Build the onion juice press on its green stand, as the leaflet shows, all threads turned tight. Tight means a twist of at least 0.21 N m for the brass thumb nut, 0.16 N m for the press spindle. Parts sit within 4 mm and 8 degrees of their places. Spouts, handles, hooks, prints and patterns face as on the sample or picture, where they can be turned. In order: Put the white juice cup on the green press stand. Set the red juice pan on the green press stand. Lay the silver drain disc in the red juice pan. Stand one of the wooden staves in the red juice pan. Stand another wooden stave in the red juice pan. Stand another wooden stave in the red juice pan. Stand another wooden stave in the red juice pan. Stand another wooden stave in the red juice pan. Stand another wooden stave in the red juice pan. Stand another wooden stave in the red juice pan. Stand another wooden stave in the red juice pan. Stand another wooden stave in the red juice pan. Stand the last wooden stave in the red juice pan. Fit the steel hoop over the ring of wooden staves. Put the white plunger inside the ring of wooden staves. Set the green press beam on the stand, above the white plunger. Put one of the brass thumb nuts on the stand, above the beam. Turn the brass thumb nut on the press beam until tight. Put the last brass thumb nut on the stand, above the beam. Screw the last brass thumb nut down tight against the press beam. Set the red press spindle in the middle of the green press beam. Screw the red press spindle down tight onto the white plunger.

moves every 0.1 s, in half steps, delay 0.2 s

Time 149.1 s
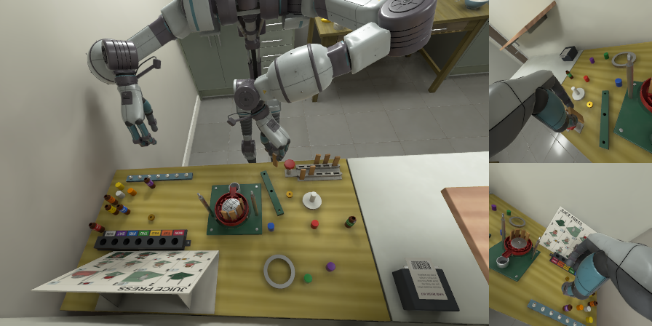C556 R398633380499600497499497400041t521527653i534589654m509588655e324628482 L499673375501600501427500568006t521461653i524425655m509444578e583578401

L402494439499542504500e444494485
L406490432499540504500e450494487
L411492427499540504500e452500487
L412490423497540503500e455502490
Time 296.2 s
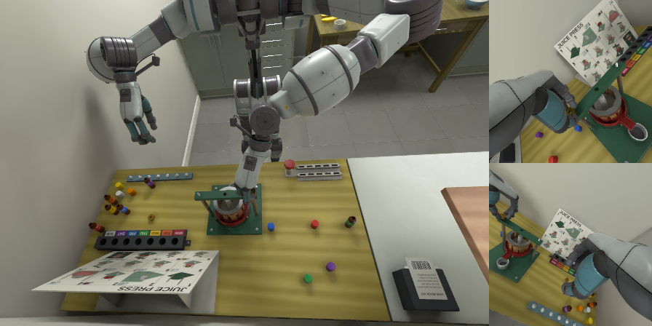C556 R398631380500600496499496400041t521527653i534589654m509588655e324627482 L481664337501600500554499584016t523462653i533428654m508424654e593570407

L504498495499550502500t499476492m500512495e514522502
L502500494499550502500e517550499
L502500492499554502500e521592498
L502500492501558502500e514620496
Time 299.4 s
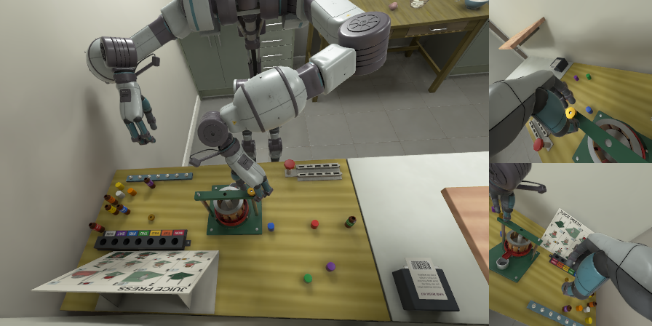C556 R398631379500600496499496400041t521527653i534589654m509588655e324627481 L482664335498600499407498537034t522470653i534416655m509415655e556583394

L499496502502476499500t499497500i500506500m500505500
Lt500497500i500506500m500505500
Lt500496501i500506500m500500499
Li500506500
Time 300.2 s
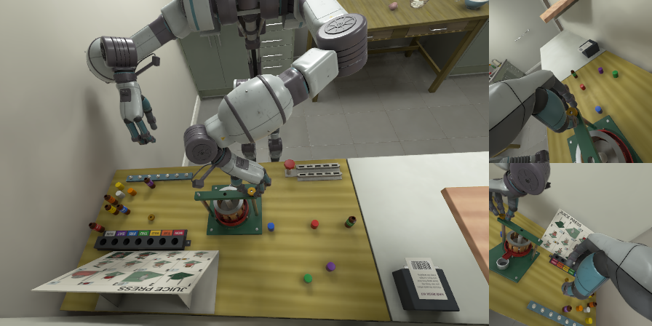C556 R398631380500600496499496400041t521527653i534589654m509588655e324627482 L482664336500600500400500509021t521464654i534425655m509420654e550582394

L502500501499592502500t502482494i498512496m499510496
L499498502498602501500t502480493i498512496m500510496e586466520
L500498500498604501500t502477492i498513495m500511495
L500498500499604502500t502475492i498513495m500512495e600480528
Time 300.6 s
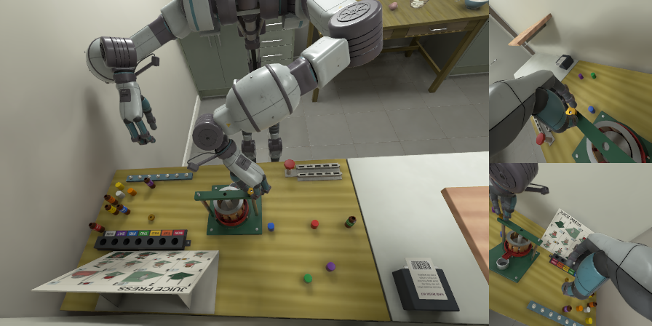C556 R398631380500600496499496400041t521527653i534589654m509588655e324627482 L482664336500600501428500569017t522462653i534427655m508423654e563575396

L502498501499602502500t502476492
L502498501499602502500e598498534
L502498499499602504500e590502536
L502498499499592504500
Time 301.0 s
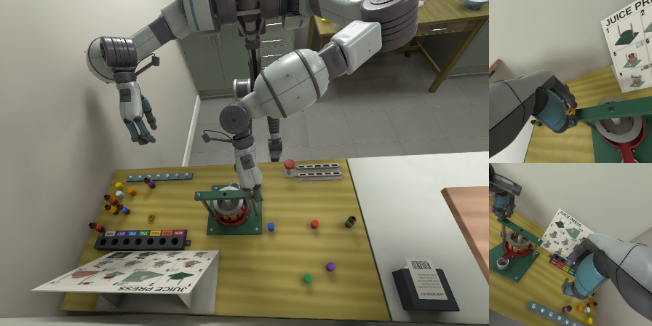C556 R398631380500600496499496400041t521527653i534589654m509588655e324627482 L482664336501600501496499600016t522462653i534428654m509423654e583572402

L502498499499578504500e546490522
L501500496501568504500
L501498496501562502500
L501498496501554502500e515510507
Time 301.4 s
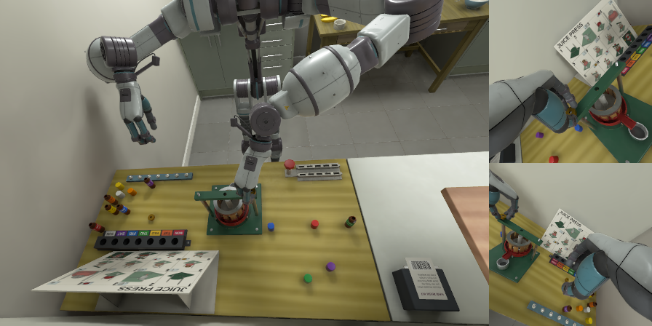C556 R398631380500600496499496400041t521527653i534589654m509588655e324627482 L482664336501600500554499584016t522462653i534428654m509423654e593571407

L501498496499550504500
L502498494499550504500e518554501
L502500494501554502500e520594498
L502500494502558501500e512618495
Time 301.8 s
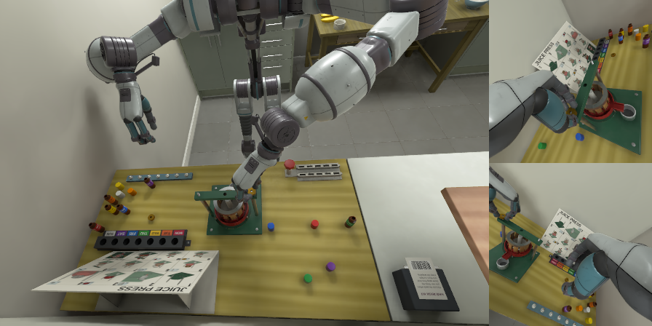C556 R398631380500600496499496400041t521527653i534589654m509588655e324627482 L482664337500600500579500561016t522462653i534428654m509423654e597576408

L502500494502558501500e498620493
L502500494501558502500t500486496i498507498m499506498e482600490
L502502494501560502500t500499500i500501500m500501500
L501500496502550501500t499501500i500500499m500499500
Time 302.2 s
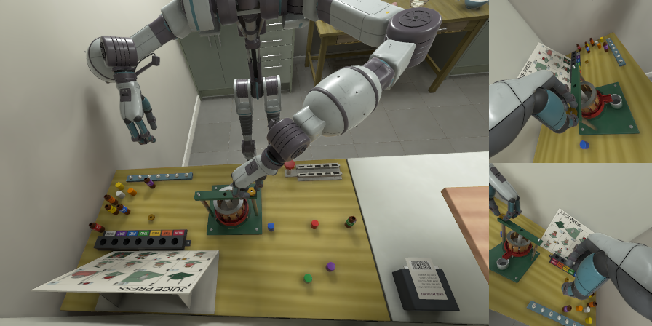C556 R398631380500600496499496400041t521527653i534589654m509588655e324627482 L482664337500600500597500523017t523462653i535427654m509423654e597599406

L499502496t499501500
L499502496502494501500i499500499m500499499
L501500498500466500500t499500500
L502500501500446500500t498503499i500496500m500495500e533460514
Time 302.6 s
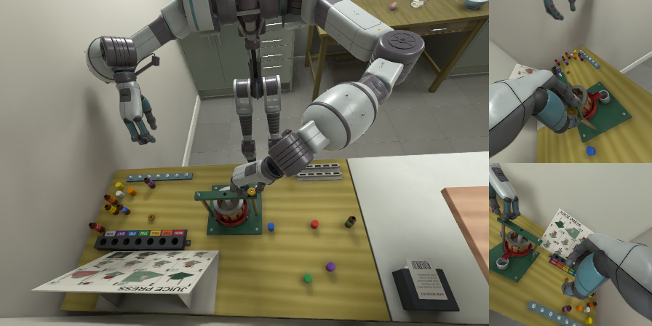C556 R398631379500600496499496400041t521527653i534589654m509588655e324627482 L482664336500600500600500498021t524465653i535425654m509422654e593603405

L500498500502440501500t498507499i500488500m500492500e531442514
L500498500501440502500t499509500i500484500m500491501
L498502499500440500500t499505500i499489500
L500500500500440500500i499497500e505438506
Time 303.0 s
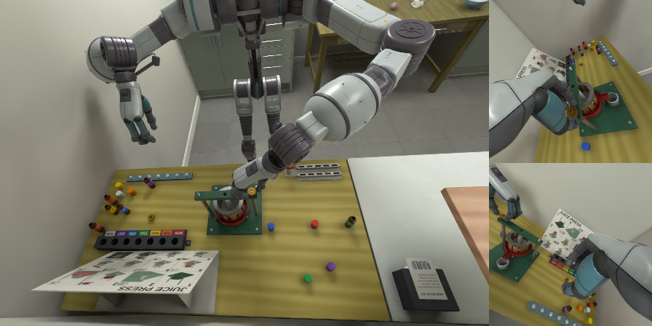C556 R398631380500600496499496400041t521527653i534589654m509588655e324627482 L482664336500600501594500533033t522470653i535417654m509416654e599594408

L498496499499442502500t500499500i499502500
L499498502500444500500e492456500
L499504504501440498500
L500500500500434500500
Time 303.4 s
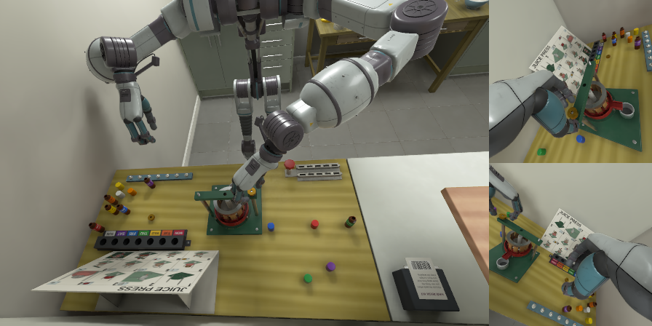C556 R398631380500600496499496400041t521527653i534589654m509588655e324627482 L482664336499600501568500574041t521473653i533411654m509412654e599583408

L501500498500430500500
L501500498501422498500e454494478
L498500499501408498500
L496498499499398498500e415496464
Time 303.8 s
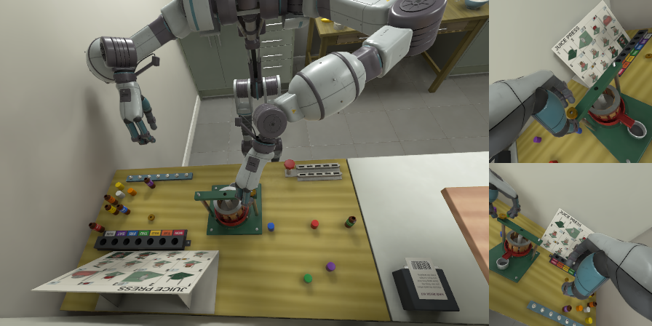C556 R398631380500600496499496400041t521527653i534589654m509588655e324627482 L482664336499600501522499597040t521472653i533411654m509412654e593582405

L498502499501396496500
L498500499501396496500e396506464
L499502502503396497500
L499500502503396497500t500497500i500502500m500503500e395518474
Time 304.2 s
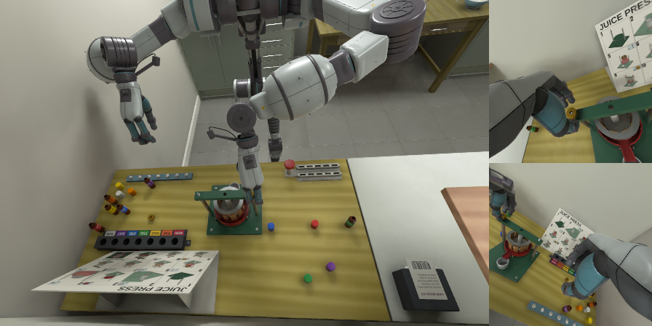C556 R398631380500600496499496400041t521527653i534589654m509588655e324627481 L482664335498600500449499586040t521472653i533411654m509412654e575582398

L499504502504396495500t500496500i500504500m500505500e391500480
R500500500 L499500502504406495500m500505500e404494486
L499500504503422497500t500497500i500504500m500505500e421490491
L499500504502446499500t500497500i500504500m500505500e447492496
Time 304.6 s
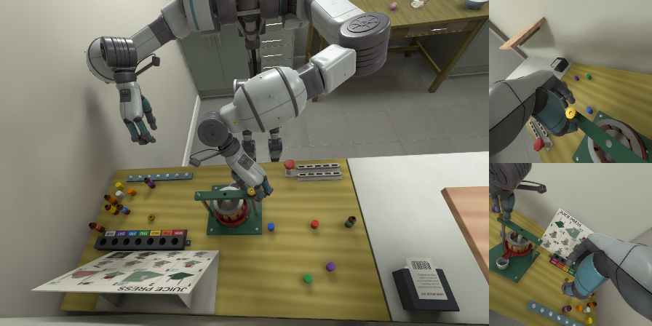C556 R398631380500600496499496400041t521527653i534589654m509588655e324627481 L482664335498600499407499537034t521469653i533414654m509415654e556584394

L499498502502474499500t500497500i500504500m500505500
Lt500497500i500504500m500505500
Lt500497500i500504500m500501500
Lt500496500i500504500
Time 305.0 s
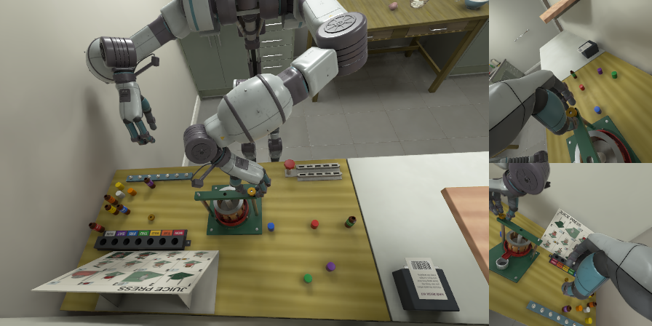C556 R398631380500600496499496400041t521527653i534589654m509588655e324627482 L482664336499600500400499505026t522466653i533419654m509421655e549583393

L498500501500514500500t500501500i500504500
L498500499500538500500i500504500
L500498500500566500500t500496499i500501500m500503499e544470507
L502500501500588500500t501485497i499506498m500508497
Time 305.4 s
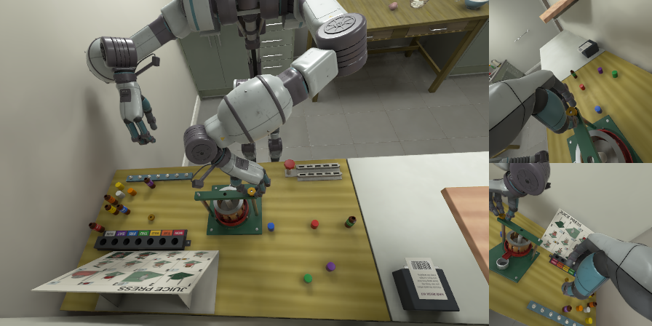C556 R398631379500600496499496400041t521527653i534589654m509588655e324627482 L482664335500600500402500518023t522466653i534423655m509421655e551581394

L501498502500598500500t502476493i498510496m499512495e580462518
L502500501499602502500t502474492i498511496m499513495
L501498498499604502500i498511496e598476528
L502498499499604504500
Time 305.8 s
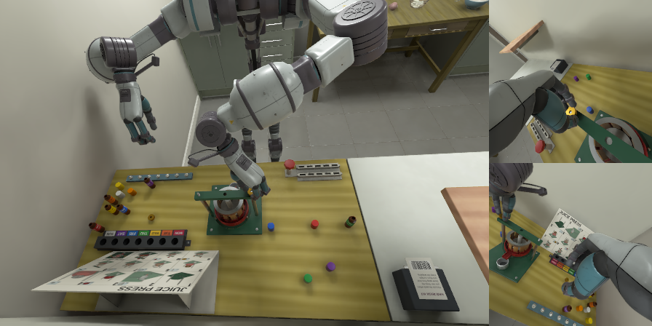C556 R398631380500600496499496400041t521527653i534589654m509588655e324627482 L482664336501600501429500570017t523462653i533425654m509423654e566575397

L502500499499604504500t500475492e600494535
L502500499499602504500
L501498498499594504500e576504531
L501500496499582504500e551490524
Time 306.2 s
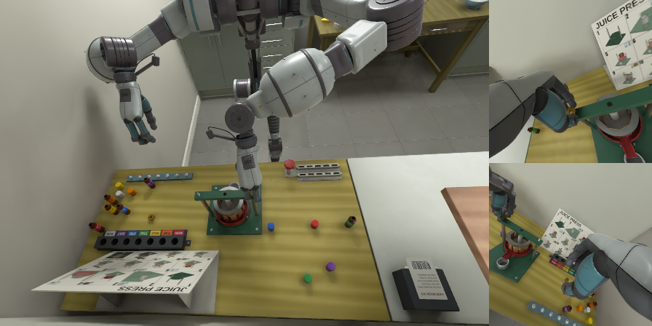C556 R398631380500600496499496400041t521527653i534589654m509588655e324627482 L482664336501600501507499600016t523461653i533426654m508423654e586573404

L501500496499572502500
L501500496499566502500e523496513
L501500496501558504500
L500500494501552504500t499475491
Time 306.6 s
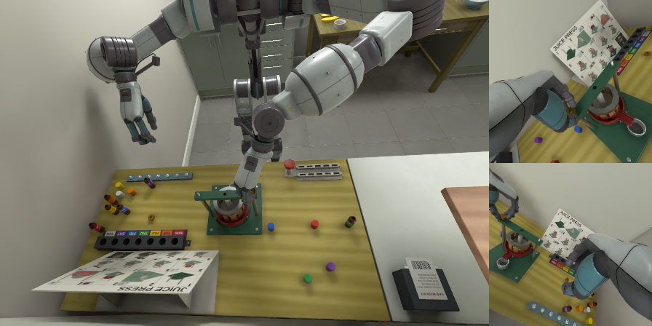C556 R398631380500600496499496400041t521527653i534589654m509588655e324627482 L482664337501600501555499584016t523461653i533426654m508423654e594571407

L500500494499550502500
L500500494499552502500e520576498
L500500494501556502500e518612497
L500502494501558502500e506624495
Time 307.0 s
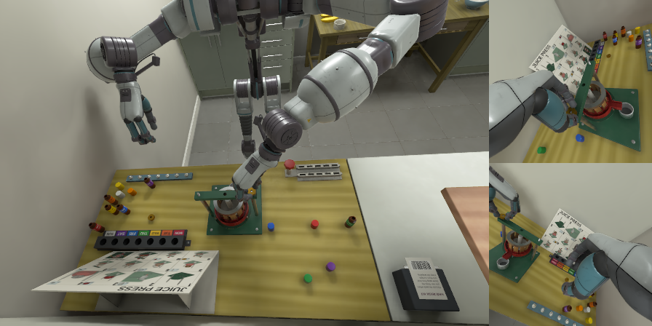C556 R398631380500600496499496400041t521527653i534589654m509588655e324627482 L482664337501600500583499556016t523461653i533426654m508424654e597579408

L500502494501558502500t498481494i499507498m500509496e488612492
L499502496502560501500t499494498i500503499m500503499
L499502496500556500500t500501500i499500500m500499500
L497502495500534500500i499500500
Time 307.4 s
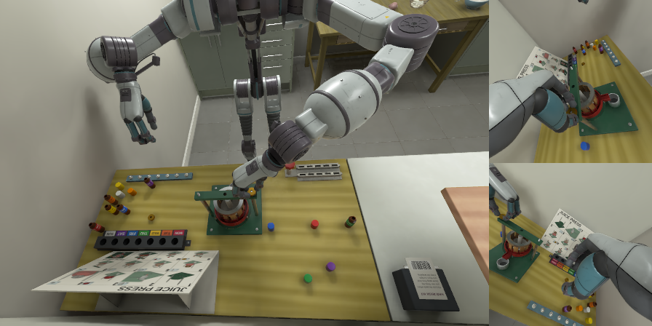C556 R398631380500600496499496400041t521527653i534589654m509588655e324627482 L482664337500600500599500516016t524461653i533425654m508424654e596601406

L499502496502508501500t499500500i500499500m500499500
L501500498502476501500t499500500m500498500
L501500498502452501500t499501500i500497500m500497500e529474513
L501500498502442501500t498506500i500493500m500493500e533450516
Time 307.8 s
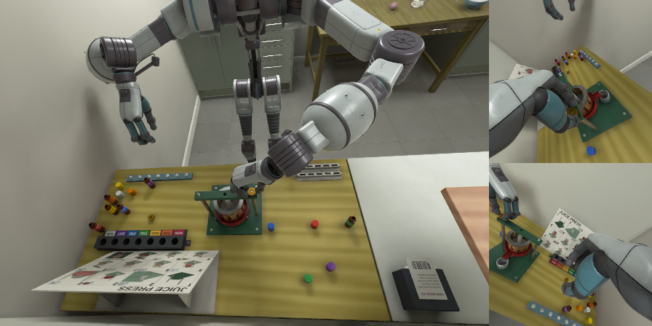C556 R398631380500600496499496400041t521527653i534589654m509588655e324627482 L482664336500600500600500498021t524465653i533423654m508423654e594603405

L500500500500440500500t498510499i500488499m500490500
L498500501500438500500t498507500i500490500
L498500501499440502500t499503500i500495500m501496500e510444507
L500498500499442502500i500500501e501436502
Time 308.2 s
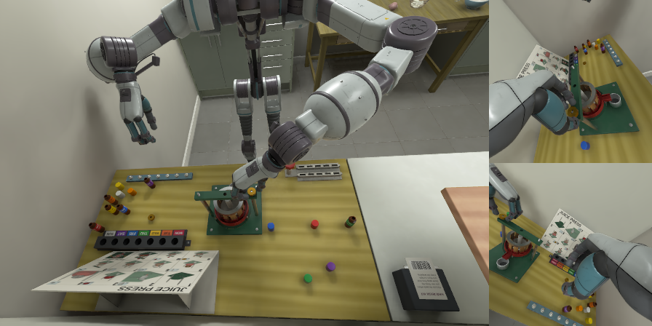C556 R398631380500600496499496400041t521527653i534589654m509588655e324627482 L482664336500600500592500539038t522472653i534414654m508414654e599592408

L500498500500442500500t500499500
L499502502500442500500
L498500499500438500500
L501498498500432500500e474490488
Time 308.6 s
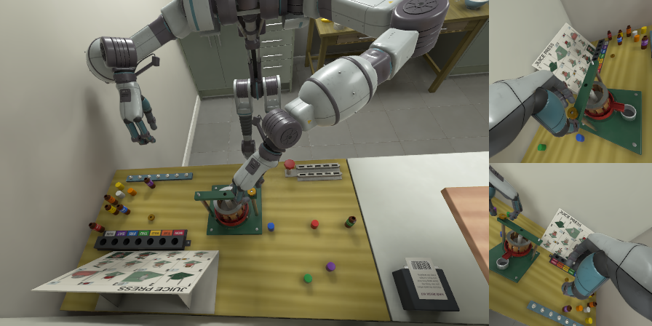C556 R398631380500600496499496400041t521527653i534589654m509588655e324627482 L482664336500600501563500578041t522473653i534412655m509412654e598583408

L498500499501424498500
L498500501501414498500e441496474
L498502499501402498500
L499498498501396498500e409500464
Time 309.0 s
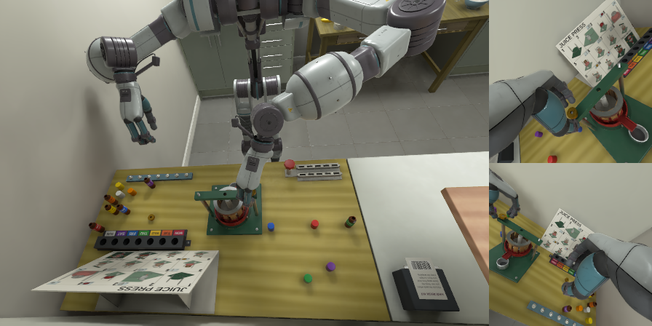C556 R398631380500600496499496400041t521527653i534589654m509588655e324627482 L482664336499600501512499599041t522473653i534412655m509412654e591582404

L498502499501396496500
L500502500501396496500e395510466
L499504502503396497500t500498500i500503500m500502500
L499500502503396497500t500495500i500506500m500505500e394506478
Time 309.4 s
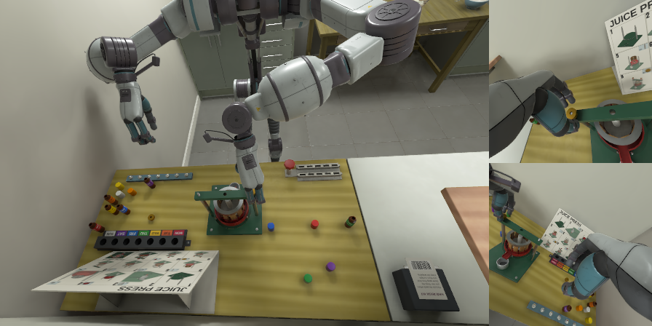C556 R398631380500600496499496400041t521527653i534589654m509588655e324627481 L482664335498600500440499580041t522473653i534412655m509412654e572583397

L499502504504400495500i500506500m500505500e398498484
L499498504504414495500t500496500i500506500m500505500e413488490
L499504504505434497500t500496500i500506500m500505500e431478494
L499498502502464499500t500496500i500506500m500505500
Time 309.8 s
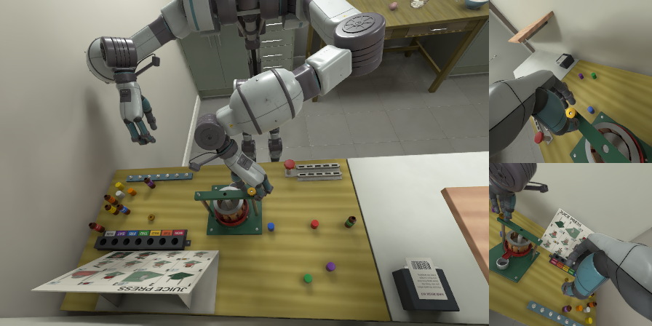C556 R398631380500600496499496400041t521527653i534589654m509588655e324627481 L482664335499600499404499528031t522468653i534418655m509416654e553584394

L499498502t500496500i500506500m500505500
Lt499496500i500506500m500501500
Lt499495500i500504500m500499500
L498500501502506501500t500493498i499504498m500504498
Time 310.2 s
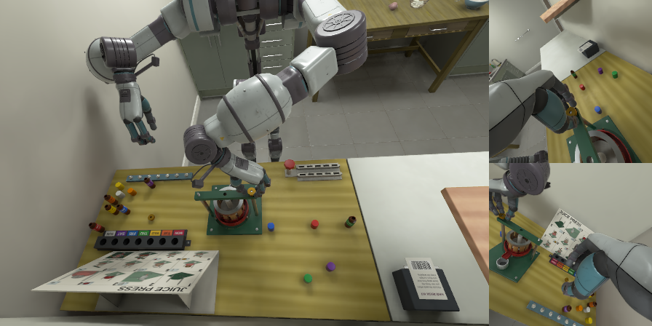C556 R398631380500600496499496400041t521527653i534589654m509588655e324627482 L482664336500600500400500506021t522464653i534425655m509421655e549581393

L498502501500528500500t501486496i499507497m499509497e515484505
L500500500500554500500t501485495i498509497
L499498502500578500500t501483495i498510497m499509497
L501500502500594500500t501481494i498511496m500511496e573464514
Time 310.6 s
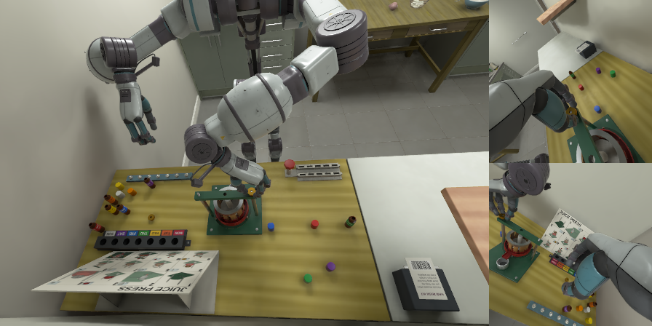C556 R398631379500600496499496400041t521527653i534589654m509588655e324627482 L482664335500600500402500520018t522462653i534426655m509422654e552578394

L500500500499602502500t501478492i498512495m500511495
L500500500499604502500t502475491i498513495m500512495e597474525
L502498501499604502500
L502498501499604504500m499512495e601490533
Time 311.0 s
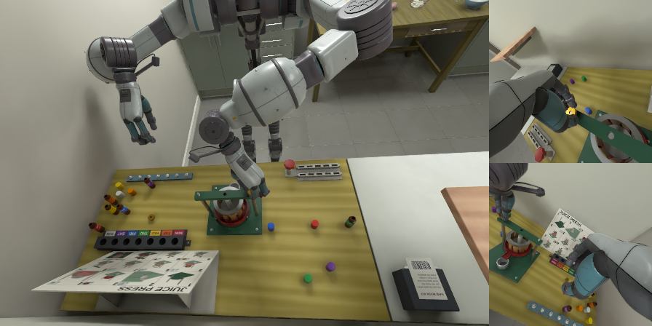C556 R398631380500600496499496400041t521527653i534589654m509588655e324627482 L482664336500600501437499578016t522462653i534427654m509422654e569572398

L502500501499604504500
L502498499499600504500e586504532
L502498499499588504500e563496527
L503500497499576504500e539486522
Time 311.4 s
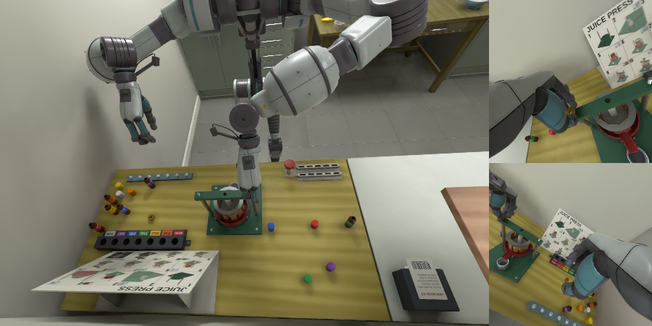C556 R398631380500600496499496400041t521527653i534589654m509588655e324627482 L482664336501600501518499598016t523461653i534427654m509423654e587571404

L501500496499568502500
L501500496499558502500
L502500494501552504500
L502498494501550504500
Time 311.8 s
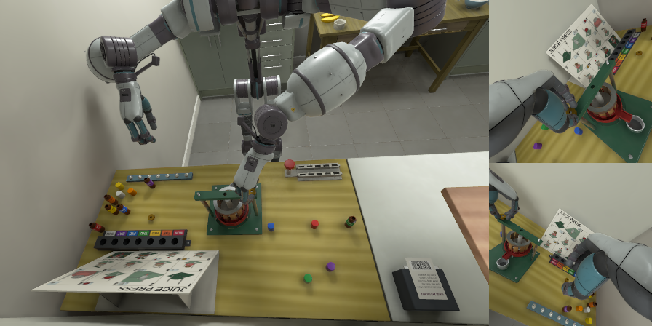C556 R398631380500600496499496400041t521527653i534589654m509588655e324627482 L482665337501600500560499580016t523461653i534427654m509423654e593569408

L502500494499550502500t500476491e519556499
L500500494499552502500e521594498
L500500494501556502500e514620496
L502500494501558502500e500622494
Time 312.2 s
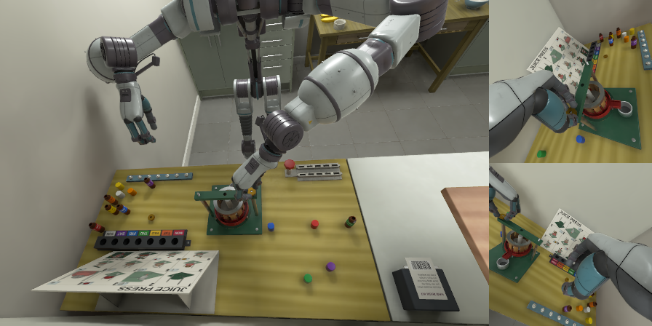C556 R398631380500600496499496400041t521527653i534589654m509588655e324627482 L482664337501600500588500548016t523462653i534427654m509424654e597581408

L502500494502560501500t500487497i499506498m500505498e482600490
L502502494500560500500t500501500i500501500m500501500
L499502496502548501500i499500500m500499500
L501500496502522501500i499500500
